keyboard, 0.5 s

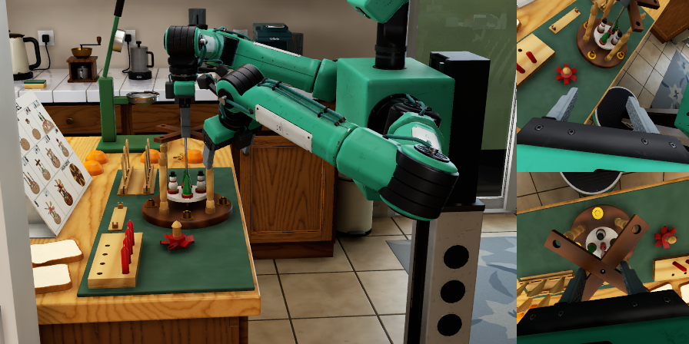R -171 409 1616, 0 100 0, 10 0 -99, 55. L -62 399 1369, -16 78 61, 82 -23 52, 80. Base. Camera 632, 0 30 95, 100 -1 0

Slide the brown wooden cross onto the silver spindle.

R> f12 x11
